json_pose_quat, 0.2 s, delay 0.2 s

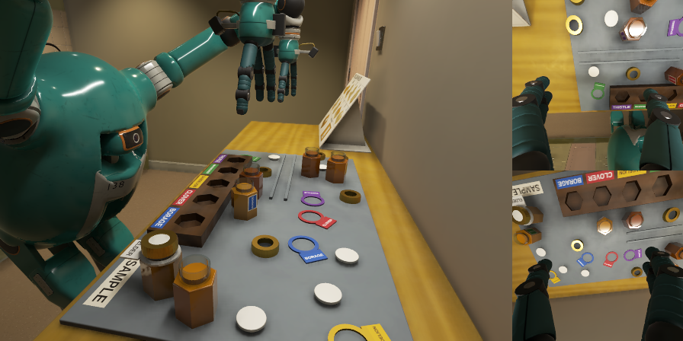R 517 -101 256, 0 0 -100, 0 100 0, 126, tips 0 -75 146, 12 74 147, -12 74 147. L 499 288 220, 0 0 -100, 0 -100 0, 126, tips 0 75 145, 12 -74 147, -12 -74 147. Base. Camera 666 -627 330, -25 90 -36, 96 27 2
{"right": {"position": [0.517, -0.101, 0.256], "rotation": [0.000, 0.000, 1.000, 0.000], "gripper": 0.126, "thumb": [0.000, -0.075, 0.146], "index": [0.012, 0.074, 0.147], "middle": [-0.012, 0.074, 0.147]}, "left": {"position": [0.499, 0.288, 0.220], "rotation": [0.000, 1.000, 0.001, -0.001], "gripper": 0.126, "thumb": [0.000, 0.075, 0.145], "index": [0.012, -0.074, 0.147], "middle": [-0.012, -0.074, 0.147]}, "base": [0.000, 0.000, 0.000]}

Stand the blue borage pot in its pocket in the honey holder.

{"right": {"position": [0.516, -0.103, 0.256], "rotation": [0.001, 0.000, 1.000, 0.000]}, "left": {"position": [0.498, 0.287, 0.221], "rotation": [0.000, 1.000, 0.001, 0.000]}, "base": [0.011, 0.010, -0.014]}
